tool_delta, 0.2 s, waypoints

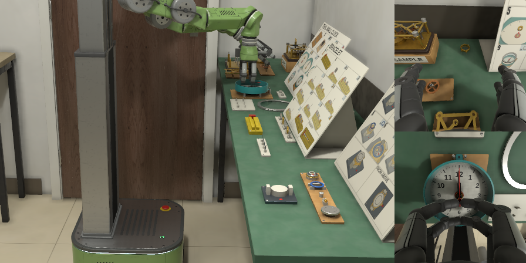R 207 536 2140, -1 100 -1, 3 -1 -100, 1, tips 18 -9 130, 18 8 131, -18 6 130, -18 -6 130. L 330 492 2458, 82 57 -4, -4 0 -100, 126, tips 18 79 144, 18 -79 144, -18 -79 144, -18 79 144. Base. Camera 587, 1 33 94, 100 -2 0

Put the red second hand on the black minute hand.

R501499502501501500499t500504498i500494497m500497498r500504498 L500500500t500499500i500500500m500501500r500500500 B500500500
